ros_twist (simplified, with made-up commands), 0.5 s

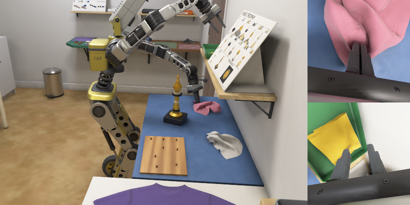R 624 -167 513, 66 -8 -75, 74 -9 67, 33. L 559 -69 29, 25 -24 -94, -70 -72 -1, 1. Base. Camera 204 -1715 751, 4 91 -41, 100 -3 2

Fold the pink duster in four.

right_twist: {linear: {x: 0.000, y: 0.000, z: 0.000}, angular: {x: 0.00, y: 0.00, z: 0.00}}
right_gripper: {position: 0.033}
left_twist: {linear: {x: -0.042, y: 0.036, z: 0.029}, angular: {x: 0.00, y: 0.00, z: 0.00}}
left_gripper: {position: 0.000}
cmd_vel: {linear: {x: 0.000, y: 0.000}, angular: {z: 0.000}}
